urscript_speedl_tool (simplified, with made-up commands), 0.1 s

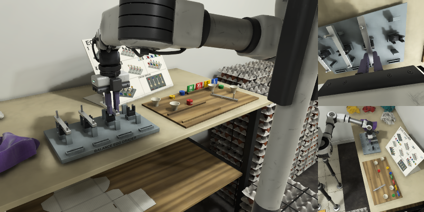R -149 341 771, 1 100 0, 81 -1 58, 13. Base. Camera 423, 0 39 92, 100 -1 0

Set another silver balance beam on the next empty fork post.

speedl(in_tool([0.004, 0.002, 0.023, 0.00, 0.00, 0.00]), a=5)
rq_move(236)
set_base([0.000, 0.000, 0.00])
